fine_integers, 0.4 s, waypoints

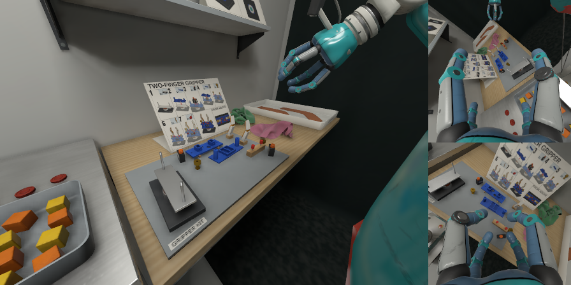R 313 -471 1154, 71 17 -68, 0 -97 -24, 48, tips 0 -35 123, 26 0 124, 0 26 124, -26 0 124. L 418 93 1265, 1 -89 -46, -100 -1 0, 126, tips 0 73 123, 73 0 123, 0 -73 123, -73 0 123. Base. Head -42 28. Camera 144 -61 1182, 66 -59 -47, -67 -74 0
31292,-47120,115364,-26831,1368,-11255,4808,0,-3535,12335,2614,0,12363,0,2613,12363,-2614,0,12362,41824,9257,126544,15560,-15475,9491,12610,0,7273,12311,7280,0,12308,0,-7281,12308,-7281,0,12308,0,0,0,-7333,4870

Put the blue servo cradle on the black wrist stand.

34182,-46211,111457,-27509,3362,-10471,1866,0,-1566,12237,1382,0,12278,0,1381,12279,-1449,0,12279,41821,9254,126544,15557,-15477,9493,12610,0,7274,12311,7282,0,12307,0,-7282,12307,-7282,0,12307,15,0,-2,-7333,4870
